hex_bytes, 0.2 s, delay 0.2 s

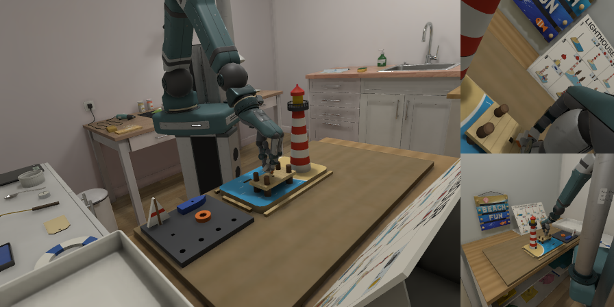R 64 273 651, -8 99 -7, 62 0 -78, 1, tips 15 35 125, 16 58 126, 7 45 66. Base. Camera 1239, -4 34 94, 99 12 0

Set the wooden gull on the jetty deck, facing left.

80B7F782D800800800FFF800800800800800800800800800800800800
